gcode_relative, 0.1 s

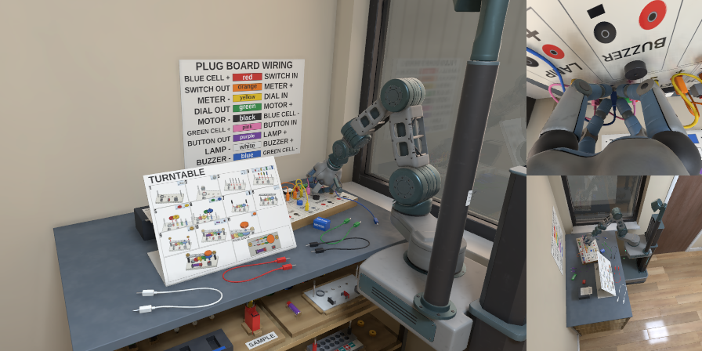R 650 -65 63, 62 -6 -78, 66 58 48, 17, tips 0 -18 157, 18 0 157, 0 17 157, -18 0 157. Base. Camera -468 866 610, 81 -49 -33, -51 -86 2

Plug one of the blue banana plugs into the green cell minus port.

G91 G1 X0.0 Y0.0 Z-0.3 A0.0 B0.0 C0.0 S2.1
